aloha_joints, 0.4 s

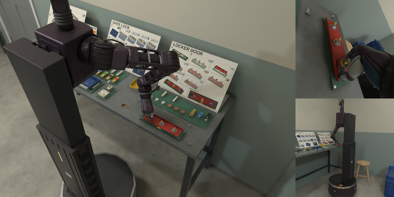R joints 70 32 -135 97 79 -73 -152, 289 -228 822, 0 -1 -100, -68 -73 0, 14, tips 14 21 91, 14 57 92, 5 38 52, -8 36 47, -18 35 42. Torso joints 808. Base. Camera -445 -742 1803, 59 43 -68, 59 -81 0
[1.222, 0.551, -2.354, 1.696, 1.383, -1.271, -2.649, 0.17, 0.014, 0.021, 0.091, 0.014, 0.057, 0.092, 0.005, 0.038, 0.052, -0.008, 0.036, 0.047, -0.018, 0.035, 0.042, 0.808, 0.000, 0.000, 0.000]

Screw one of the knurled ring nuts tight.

[1.148, 0.719, -2.165, 1.531, 1.759, -1.150, -2.434, 0.00, 0.015, 0.026, 0.088, 0.016, 0.049, 0.089, 0.005, 0.038, 0.052, -0.009, 0.035, 0.047, -0.018, 0.035, 0.042, 0.808, 0.000, 0.000, 0.000]
